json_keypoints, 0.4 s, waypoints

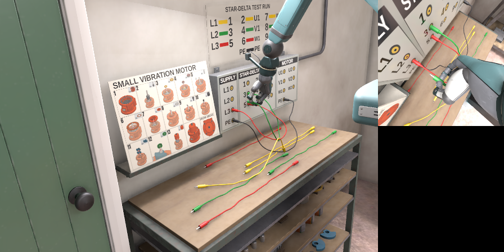R 572 56 1118, 27 61 -75, 7 -79 -62, 0, tips 19 35 106, 19 55 108, 6 45 62. Camera -183 1025 1472, 72 -61 -33, -66 -74 -9
{"arm": {"points": [539.4, -17.4, 1207.6, 571.3, 63.4, 1124.2, 572.6, 47.7, 1111.9], "thumb": [19.0, 35.4, 105.9], "index": [18.5, 55.4, 108.0], "middle": [6.4, 45.2, 62.4]}}

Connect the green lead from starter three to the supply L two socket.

{"arm": {"points": [592.5, -20.0, 1205.1, 627.4, 59.6, 1121.8, 627.4, 44.0, 1109.3], "thumb": [20.6, 47.5, 99.4], "index": [21.4, 44.0, 100.8], "middle": [6.4, 44.5, 63.1]}}
